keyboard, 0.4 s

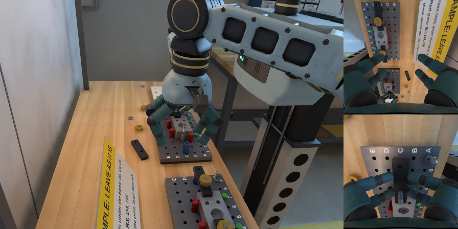R 52 464 818, 0 100 0, 98 0 19, 20, tips 19 -18 108, 19 18 108, -19 18 108, -19 -18 108. L 41 265 381, 0 100 0, -99 0 -17, 64, tips 19 40 124, 19 -39 124, -19 -40 124, -19 40 124. Base. Camera 516, 4 50 87, 100 -9 0

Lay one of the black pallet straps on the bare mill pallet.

R> z10 thumb 0 -8 2 index 0 9 2 middle 0 9 2 ring 0 -7 2
